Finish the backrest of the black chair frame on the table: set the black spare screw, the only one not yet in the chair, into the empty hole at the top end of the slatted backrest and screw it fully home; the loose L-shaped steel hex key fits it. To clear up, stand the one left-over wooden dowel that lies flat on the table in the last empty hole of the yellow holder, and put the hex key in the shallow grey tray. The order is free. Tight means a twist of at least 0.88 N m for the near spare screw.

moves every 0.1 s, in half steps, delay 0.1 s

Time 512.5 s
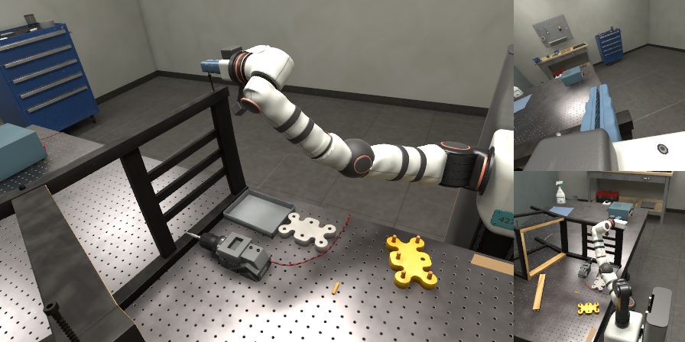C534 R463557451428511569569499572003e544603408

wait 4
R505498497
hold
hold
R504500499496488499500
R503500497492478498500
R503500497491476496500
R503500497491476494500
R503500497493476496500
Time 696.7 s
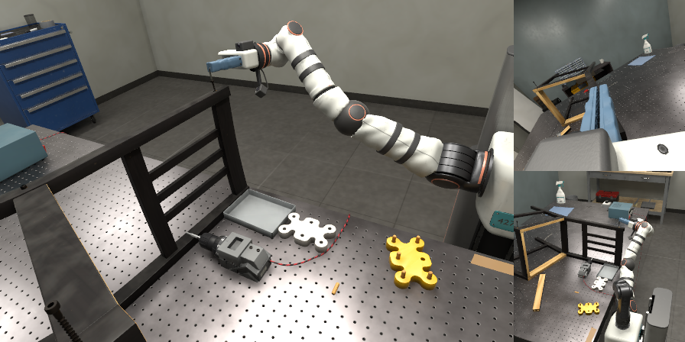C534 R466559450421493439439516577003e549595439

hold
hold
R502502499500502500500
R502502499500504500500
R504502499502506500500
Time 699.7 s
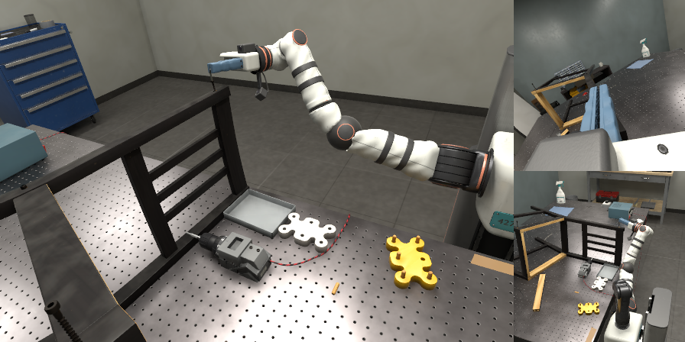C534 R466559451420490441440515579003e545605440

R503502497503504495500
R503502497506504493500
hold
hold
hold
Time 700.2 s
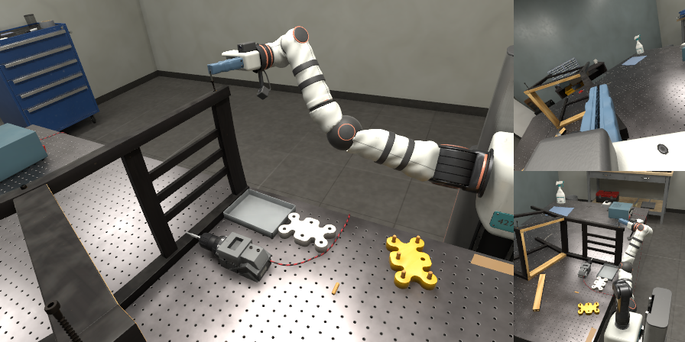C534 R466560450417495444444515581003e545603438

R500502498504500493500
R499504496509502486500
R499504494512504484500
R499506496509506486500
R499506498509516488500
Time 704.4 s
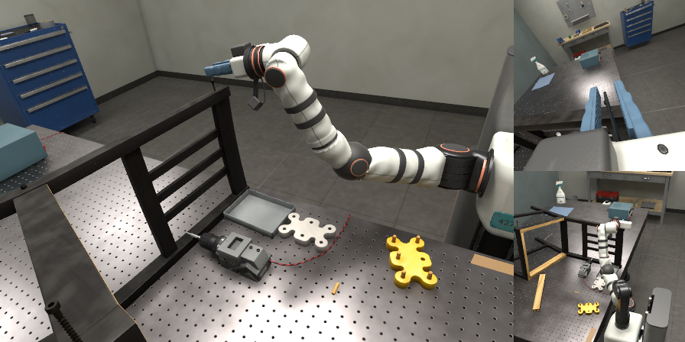C534 R465560450413521545546504589025e543606410

hold
R502498500
hold
R502498500
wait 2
R502500500503500505500
R500500500506500512500
R500504502506500512500
R501506502506500512488
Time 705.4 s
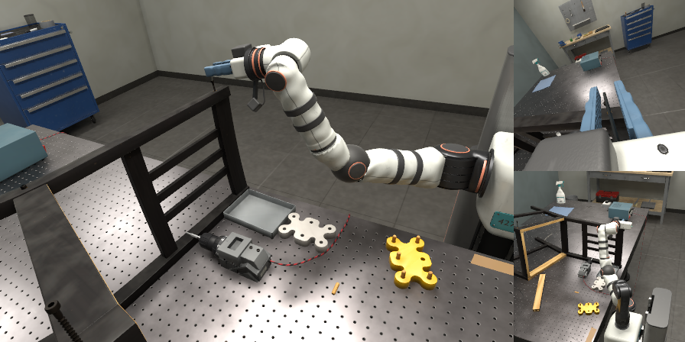C534 R464560450412516545546504589025e542609411

hold
R503500503
hold
R504498501500500500487
hold
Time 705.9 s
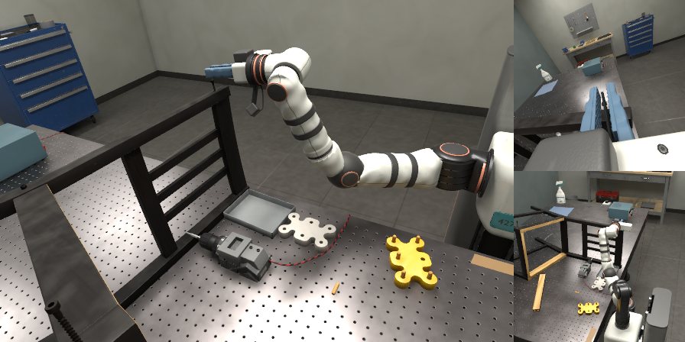C534 R464561450412511546546504589008e541615414

hold
hold
hold
hold
R502500500499500496500
R500502500497500493500
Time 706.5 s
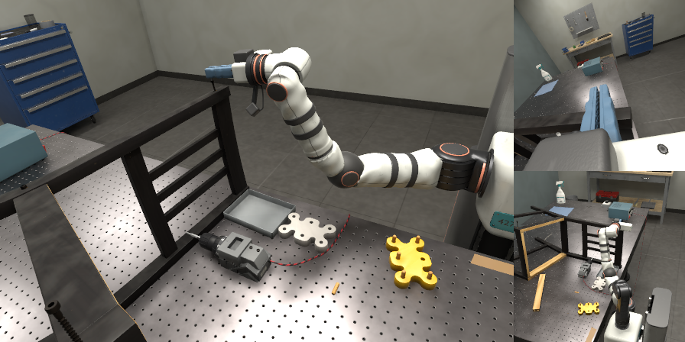C534 R464561450412512545546503589003e541614414

R500502502494500488500
R500502502493500486500
R500500500
R500500500499500498500
hold
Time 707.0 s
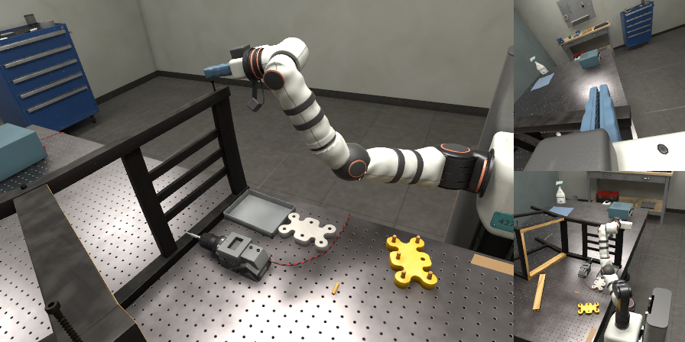C534 R464562451413521545546503588003e543607411

hold
R502494499500498500500
R502488500498490501500
R500490500493456504500
R499494496490420508500
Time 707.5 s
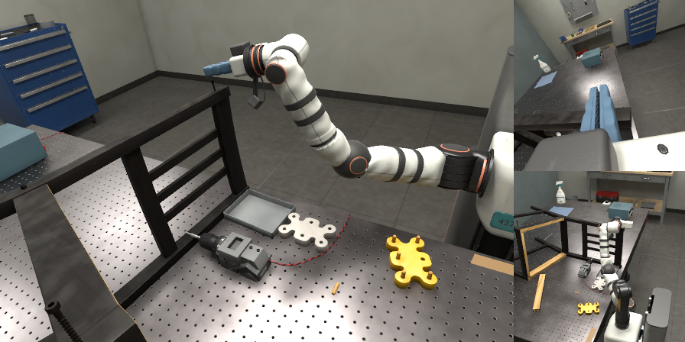C534 R463560450407521531533506594003e543606414

R503494495489406512500
R508494494488406516500
R510494494490426518500
R511494496490450518500
R507496496490464516500
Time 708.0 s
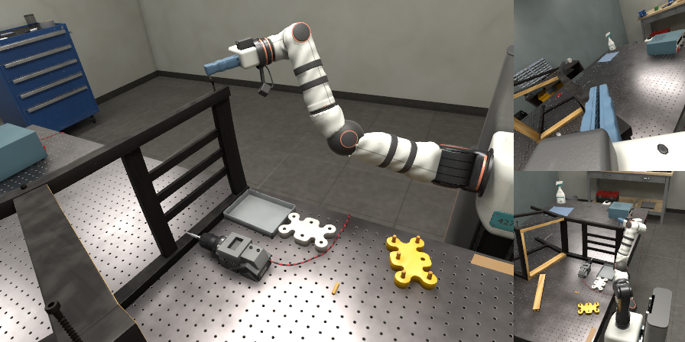C534 R464560450408509463464514592003e544602430

R505498497489468514500
R504498501489468514500
R506498499491472514500
R507502497
R505506497500500502500
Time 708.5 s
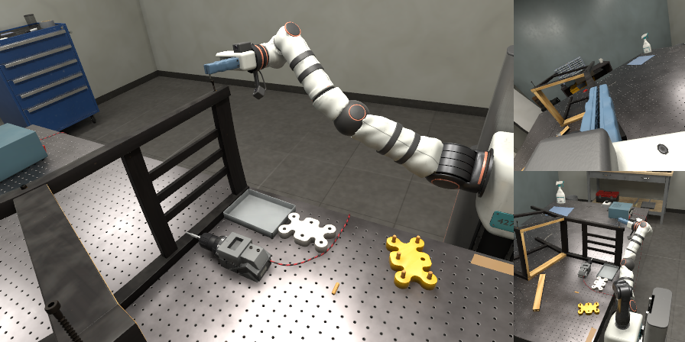C534 R464559450422493438438516577003e549594439

R503504495
hold
R505500497500500500500
hold
hold
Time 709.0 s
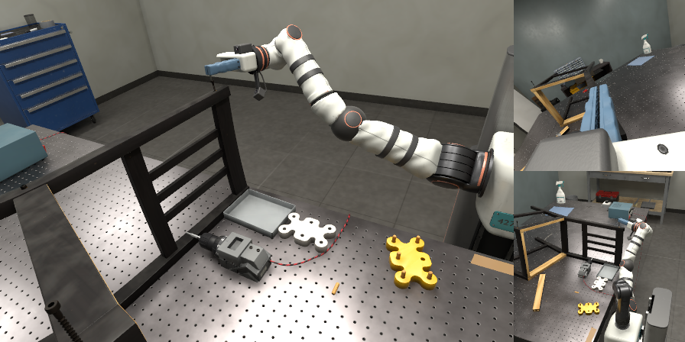C534 R465560449421493439439515578003e548597439

hold
hold
hold
R503500495
hold
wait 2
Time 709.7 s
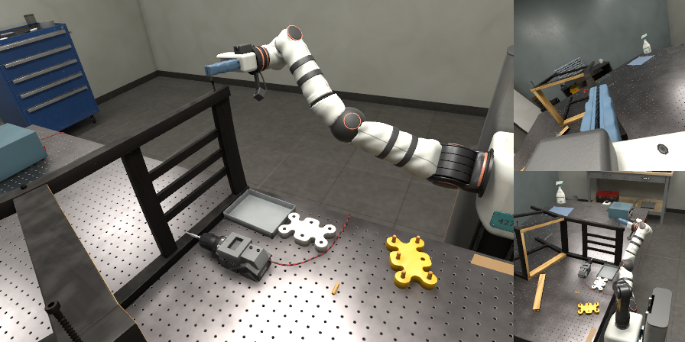C534 R464560449421493439439515578003e547598439

R504504499500502500500
R504506499500504500500
R505504497500506498500
R505502497502504499500
R505502497503504497500
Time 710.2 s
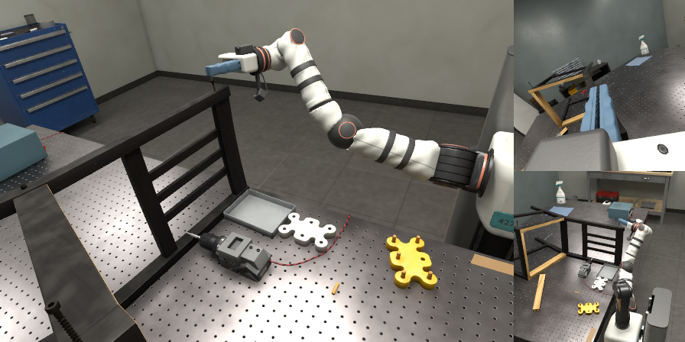C534 R465560449419494442442515580003e545604439

R504502499503504497500
R502504499505504495500
R503504497506504493500
R503502497503502495500
hold
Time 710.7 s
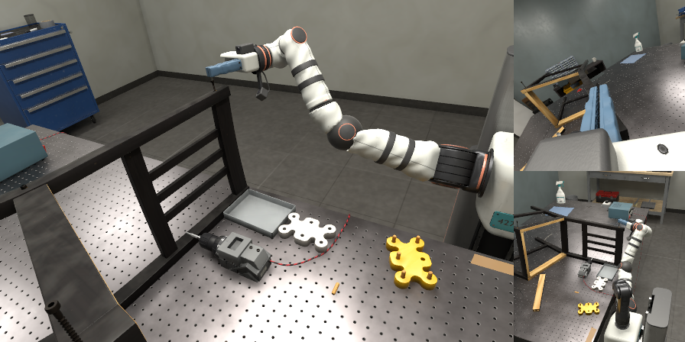C534 R465561449417499445445515582003e545602437

hold
R503502497503502497500
R501504496506502491500
R501506496507504489500
R501506496507506489500
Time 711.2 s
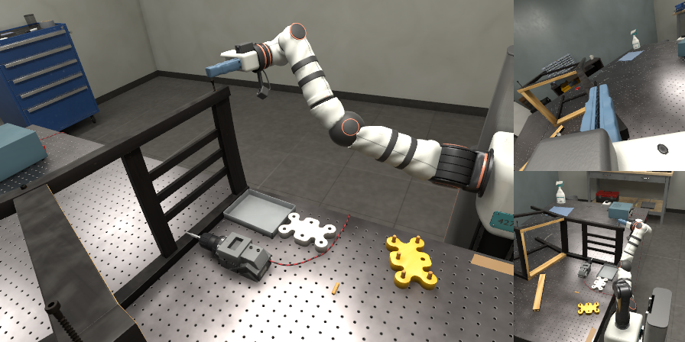C534 R465561449416503445446515583003e547598436

R499506498507516489500
R499506498509528488500
R498506500509544490500
R498506500508554492500
R498506500508560492500
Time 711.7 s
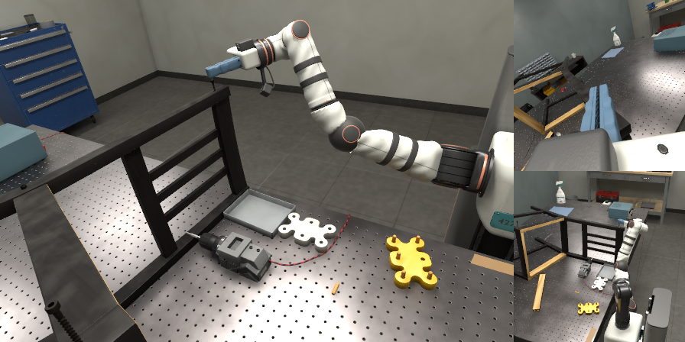C534 R464561449407513466468514594003e544603430

R498506501508570492500
R497508503508580492500
R499508506508586492500
R499508506508584492500
R499508504508572492500
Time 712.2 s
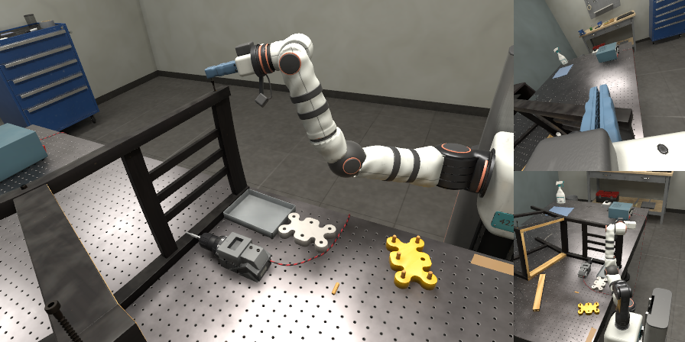C534 R464562451410521538540505591003e543607411

R501508504508560494500
R501506502505550495500
R500504500505532497500
R500506500502510499500
R500506500498486501500
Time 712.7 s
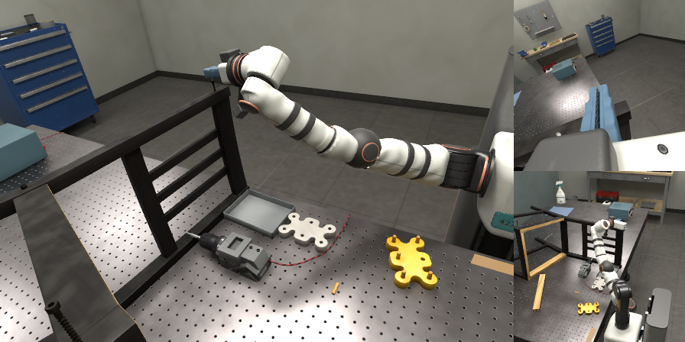C534 R464562451435522572574498567003e547596409

R500506498497472503500
R501504496497466503500
R501504496498470501500
R501504496498474501500
R501504496498478501500
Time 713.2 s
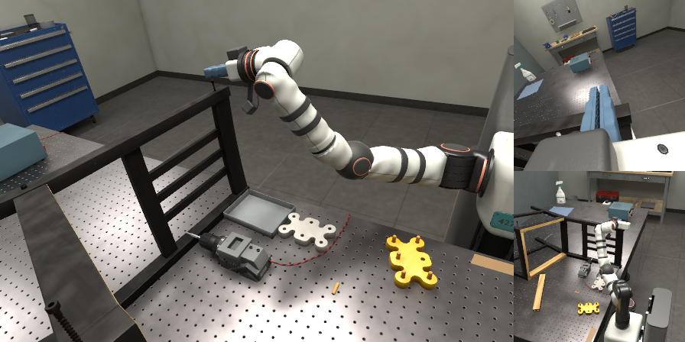C534 R464562451417521552553502585003e543606410

R501504496498488500500
hold
hold
R501496496499496498500
R501490496498488500500
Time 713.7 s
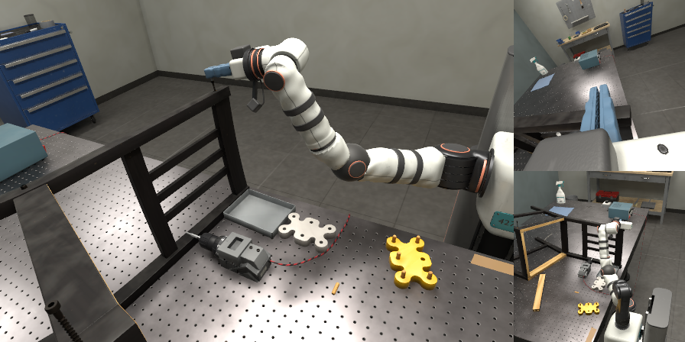C534 R464562451413520545547504588003e543607411

R501492496493456504500
R499494494490422508500
R501494494489408512500
R505494495489408514500
R509494496490424516500
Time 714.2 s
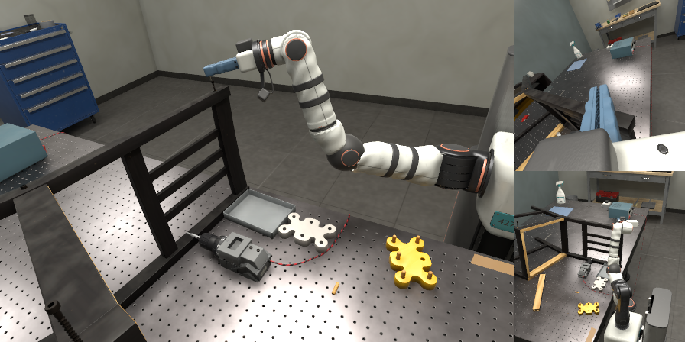C534 R463560449402518497499511599003e542606423

R511494496490450516500
R507496496491466514500
R503500497491470512500
R504500501489472512500
R503500503489474512500
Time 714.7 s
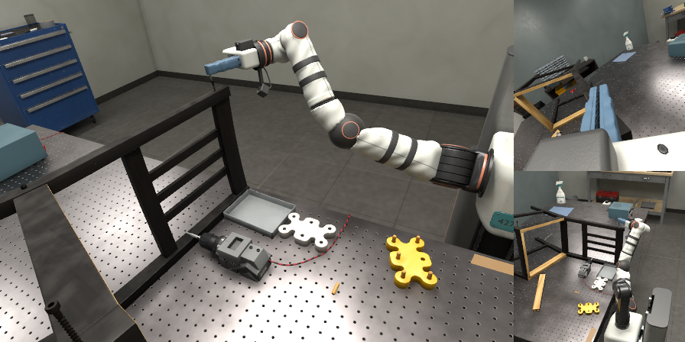C534 R464560449416501446447515583003e547597436

R504500499491478510500
R505502497497492505500
R505504495501502502500
R504504493
hold
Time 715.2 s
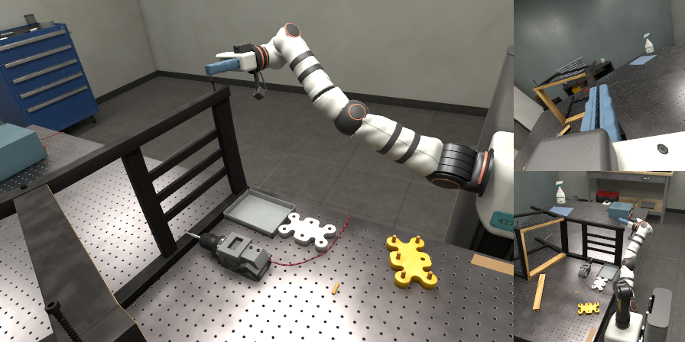C534 R465560449422493438438515577003e548596439

hold
hold
R502504499500504500500
R505506497500506498500
R505504497500504498500
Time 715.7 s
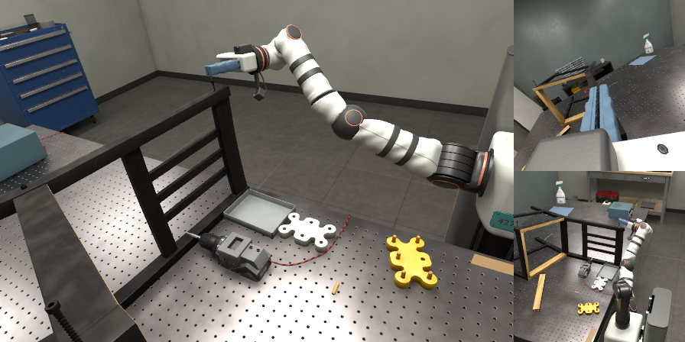C534 R465560450421493439438515577003e547598439

R507502497502502499500
R507502497503504497500
R504502499503506497500
R504502499503504495500
R505502497506502493500
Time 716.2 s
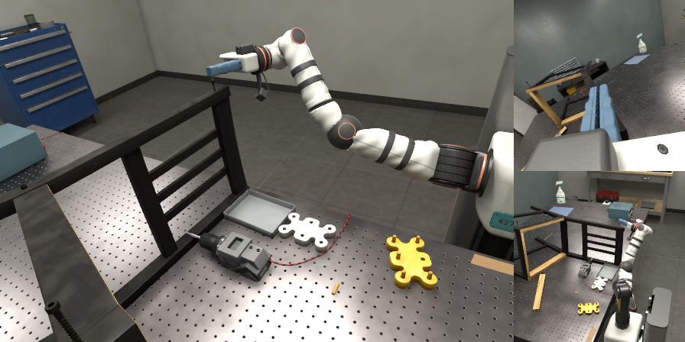C534 R465561449418496443443515581003e546602438

R505502497
hold
hold
R503502497503502495500
R503504497506502491500
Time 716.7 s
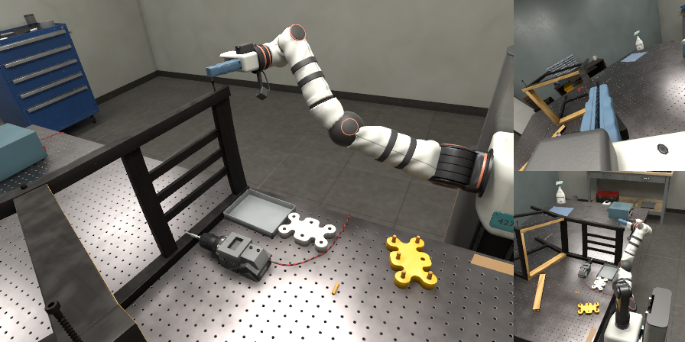C534 R465561449418499443444515581003e546600437

R501506496506504491500
R501506496507506489500
R499506498509516488500
R499506498509528488500
R498508500509542490500
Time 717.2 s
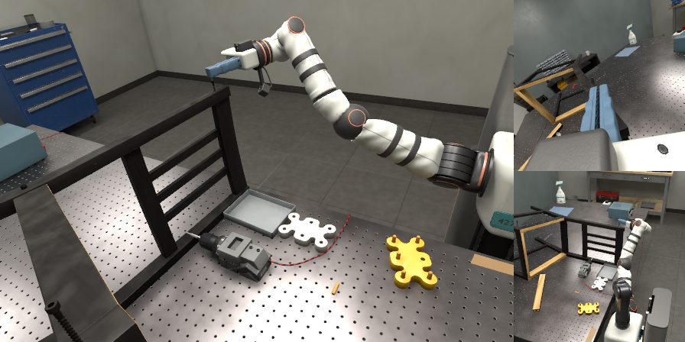C534 R464561449413510452454515587003e546597432

R498506500508552492500
R498506500508558492500
R498506501508570492500
R497508503510582492500
R499508504510586490500
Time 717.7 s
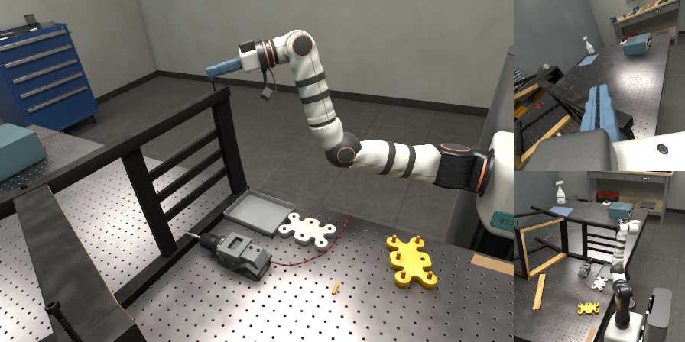C534 R464561450402519506508509599003e541609420

R499508504509584490500
R501508504508572492500
R501508502508560494500
R501508502506554493500
R502506500505534497500
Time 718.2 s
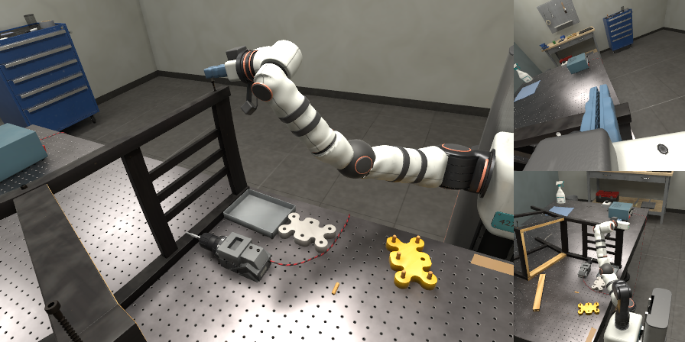C534 R464562451425521562564501577003e545602408

hold
R500506498498490500500
R500506498498474501500
R501506496497466503500
R501504496498470501500
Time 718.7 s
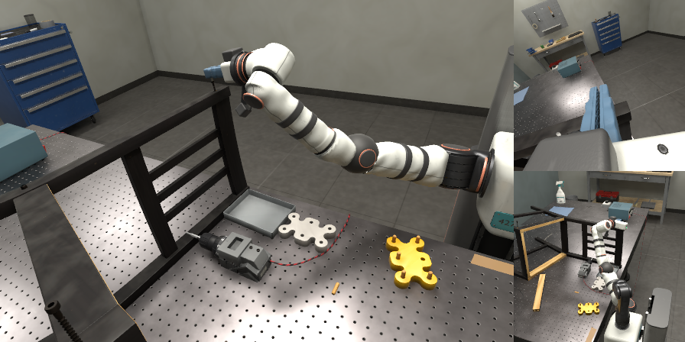C534 R464561451424521561563501578003e544604409

R501504496498474500500
R501504496498478501500
R501504496498486500500
hold
hold
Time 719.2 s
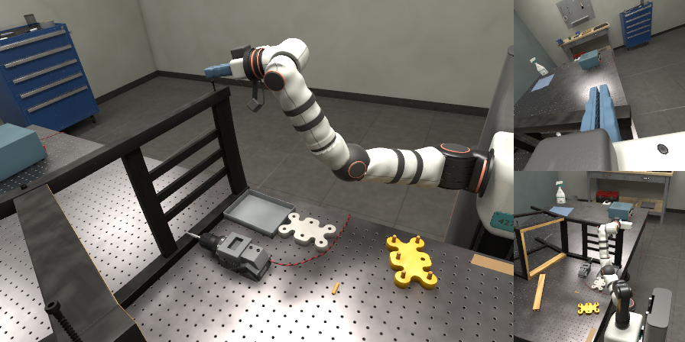C534 R464561451413520545546504589003e543607411

R503496497498498500500
R502490499498490500500
R500492498493456503500
R499494494490422508500
R501494494489408512500
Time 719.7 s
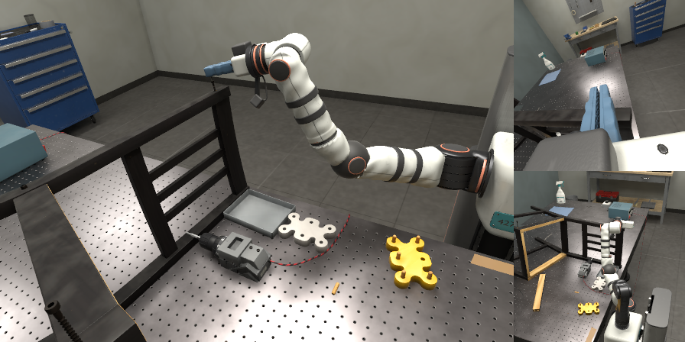C534 R464561450405521523525508597003e542607418

R505494495489408514500
R509494496490424516500
R511496496490450518500
R507498496490466516500
R503500497491470512500
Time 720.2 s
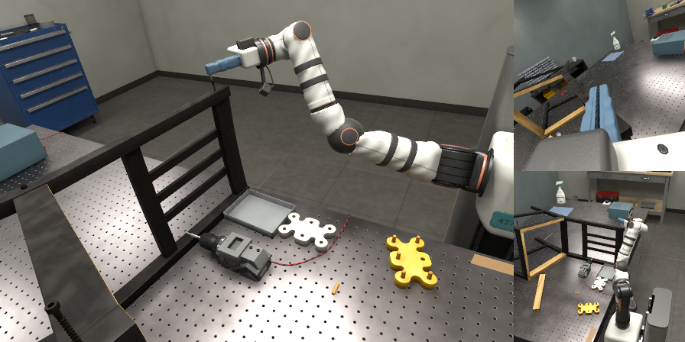C534 R464560449410506457458514590003e545602433

R504500501489470512500
R506500501489472512500
R504502499491480510500
R505504497497494503500
R505506495502502500500
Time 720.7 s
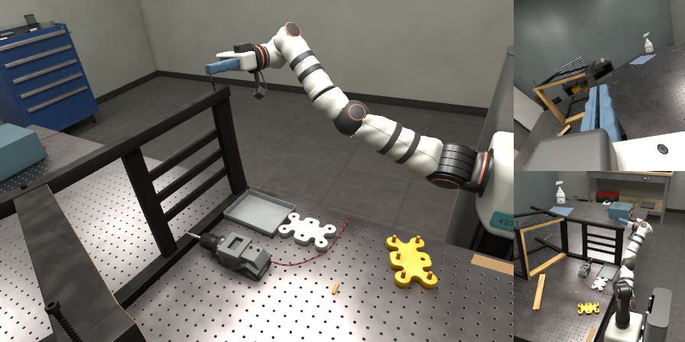C534 R465559450423492437436516576003e550594440

hold
hold
hold
R502502499500504500500
R502502499500506498500
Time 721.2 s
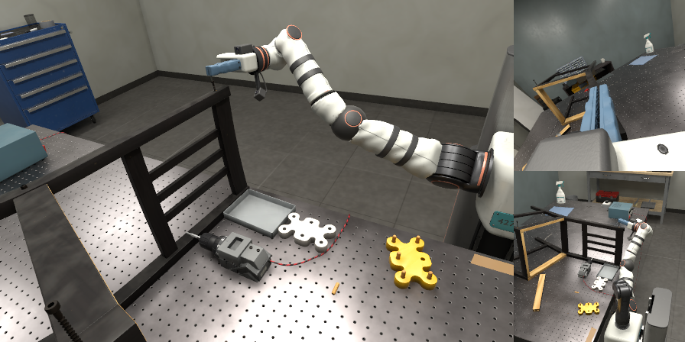C534 R465560449422492438437515576003e547599439

R503502497502504499500
R505502497502504499500
R504502499502504499500
R504502499503504497500
R502502499503504495500
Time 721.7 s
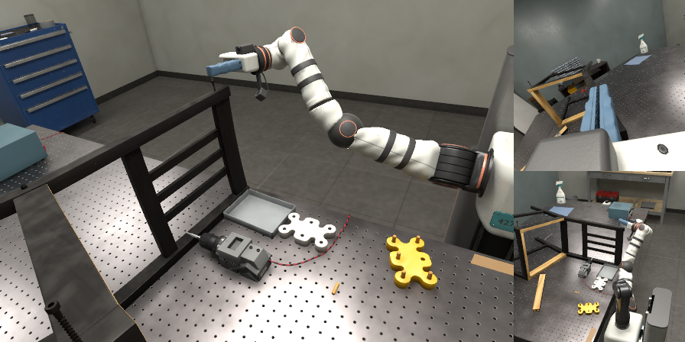C534 R465561450419495441441515579003e546602438

R503502497506504493500
hold
hold
hold
R503502497503502497500
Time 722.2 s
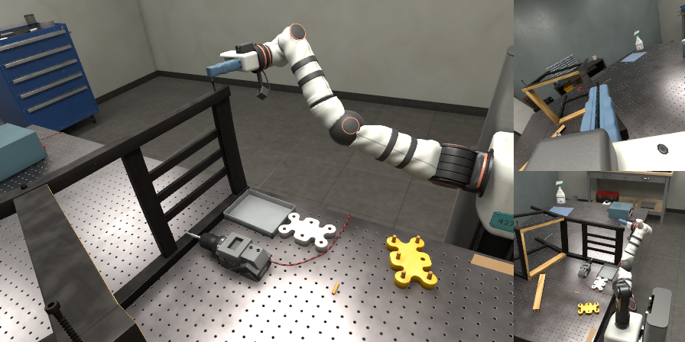C534 R465561449418499443444515581003e546599437

R501506496506502493500
R501506496507504489500
R501506496507508487500
R499506498507516487500
R498508500507528489500
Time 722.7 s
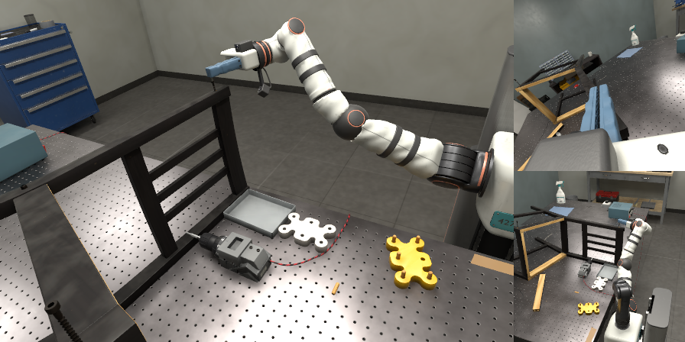C534 R465561449415508448449515585003e548595434

R498508500509542490500
R498506500508552492500
R498506500508558492500
R498508501509568490500
R497508503510580490500
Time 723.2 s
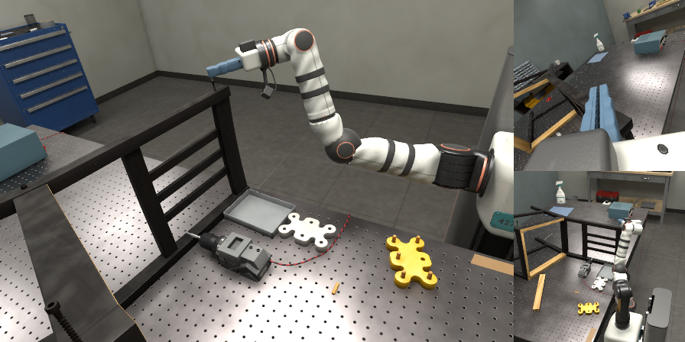C534 R464561450402517490492512599003e542609424

R499508504510586490500
R499508504510586490500
R501508504508574492500
R501508502506560491500
R501508502506552493500
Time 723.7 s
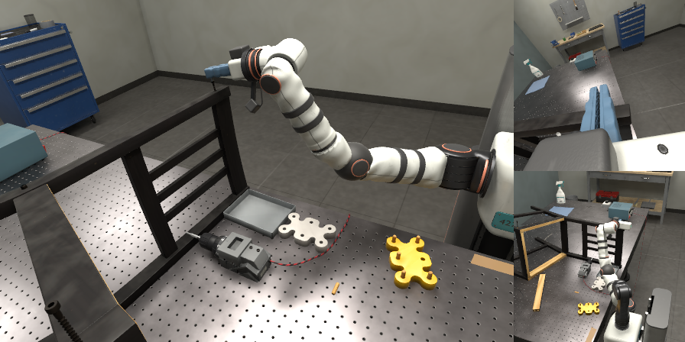C534 R464561451422521559560502580003e545602408

R502506500505534497500
hold
R500506498498490500500
R500506498496472501500
R501506496495466503500
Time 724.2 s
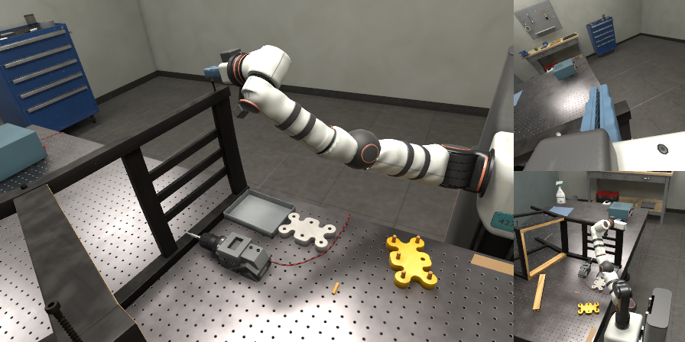C534 R464561451431521569571499570003e546599408

R501506496497468503500
R501504496498474501500
R501504496498478500500
R503504497498488500500
hold
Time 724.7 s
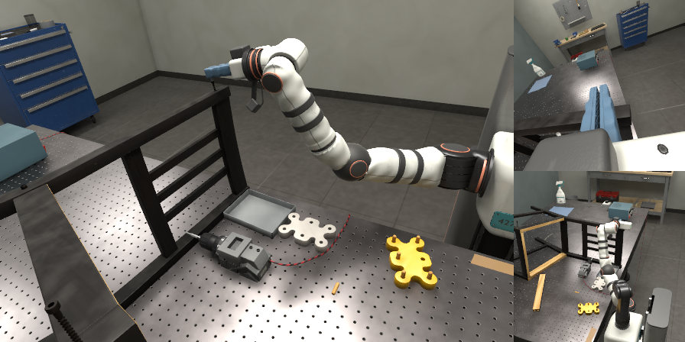C534 R464561451413520545547504588003e543608411

hold
R501496496499498498500
R501490496499488498500
R501492496493456503500
R499494494490422508500
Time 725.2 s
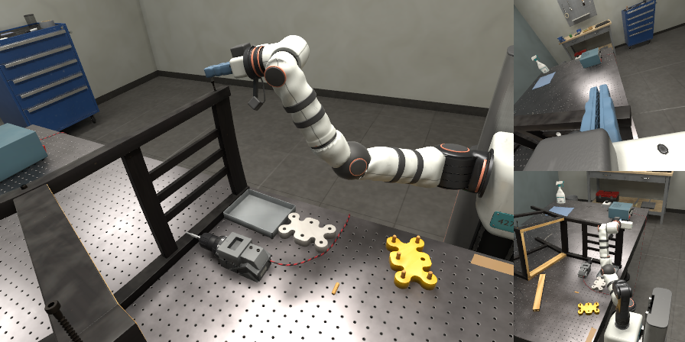C534 R464561450412522542543504590003e543606411

R503494497489406514500
R507494497488406516500
R511494496490424516500
R511494496490450516500
R507496496491466514500
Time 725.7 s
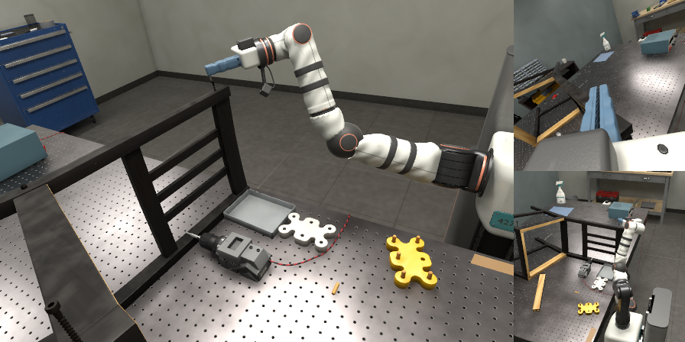C534 R464560449408510463464514592003e544601432

R504498499491470514500
R504498501491470514500
R503500503489472512500
R504500499491480510500
R507502497
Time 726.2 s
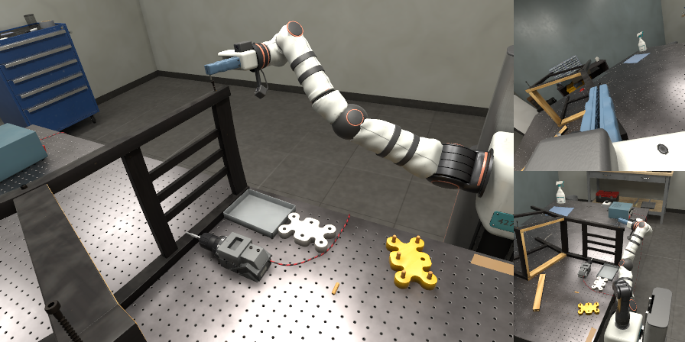C534 R465559450422494438438516577003e550593440

R505504495500502500500
R504504493
hold
hold
hold
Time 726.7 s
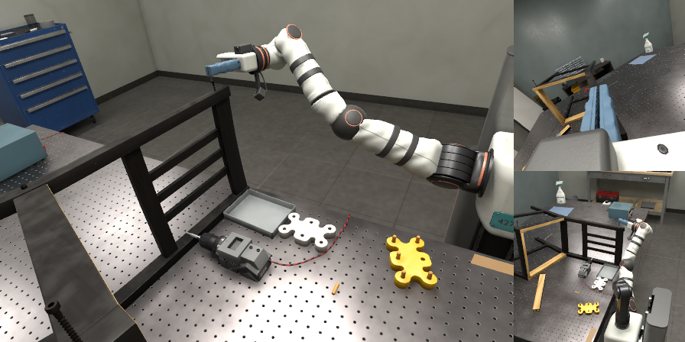C534 R465560449422493438437516576003e548597439

hold
R502502499500502500500
R503504497502504500500
R505504497502506500500
hold
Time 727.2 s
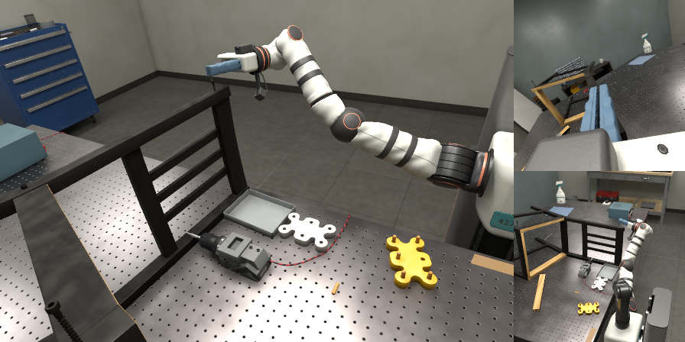C534 R465560450421493439439515578003e547599439

R505502497503504497500
R504504499503504495500
R503502497503504495500
R503502497506504493500
hold
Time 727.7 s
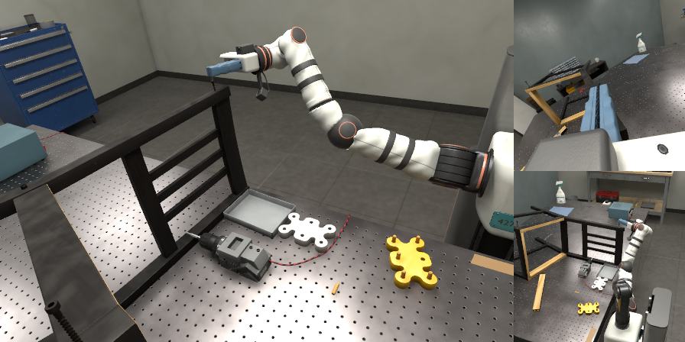C534 R465561450418497443443515581003e546601437

hold
hold
R503504497503500497500
R501506496506502493500
R499506496507504489500
